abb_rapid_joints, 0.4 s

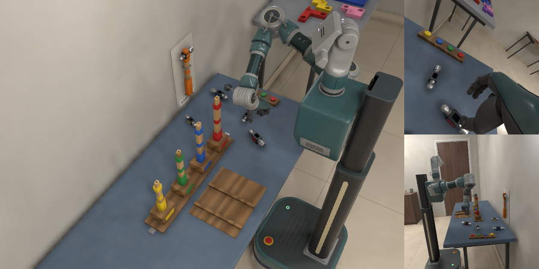R joints 103 18 -120 123 -80 97 21, 343 -83 134, 1 0 -100, -20 -98 0, 43, tips 15 18 125, 24 76 125, 7 76 125, -10 40 66, -22 39 60. Torso joints 616. Base. Camera -137 971 1304, 39 -54 -74, -83 -55 -4
MoveAbsJ [103.4,18.4,-119.9,122.7,-79.7,96.5,20.8], vmax, fine, tool0;
g_MoveTo 43.3;
Set_thumb [15.1,17.8,124.7];
Set_index [23.7,76.2,125.4];
Set_middle [6.7,76.0,125.5];
Set_ring [-9.7,40.4,65.7];
Set_little [-21.7,39.0,59.6];
Set_torso [615.8];
Set_base [0.0,0.0,0.0];

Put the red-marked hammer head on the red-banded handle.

MoveAbsJ [93.9,17.2,-121.9,116.8,-79.9,91.5,33.3], vmax, fine, tool0;
Set_thumb [15.2,17.1,124.7];
Set_index [23.7,76.3,125.4];
Set_middle [6.6,76.1,125.4];
Set_ring [-9.8,40.1,65.1];
Set_little [-21.6,39.0,59.7];
Set_base [-0.1,0.1,0.0];
